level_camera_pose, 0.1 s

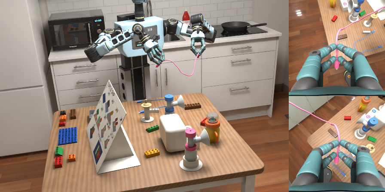R 56 601 1889, 53 77 -36, -57 1 -82, 0, tips 18 -2 130, 19 14 131, -19 10 132, -19 -8 131. L 284 599 1992, -6 77 -64, -99 0 10, 0, tips 19 7 132, 19 -8 132, -19 -8 131, -19 9 131. Base. Camera 880, -3 40 92, 100 6 0
R514650722553577464443501418000t500500500i500500500m500500500r500500500 L571650748494577436401500510000t500500500i500500500m500500500r500500500 B500500500

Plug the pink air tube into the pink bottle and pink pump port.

Rt500505498i500492497m500489496r500509496 Lt500487494i500521489m500517492r500483492 B500501499
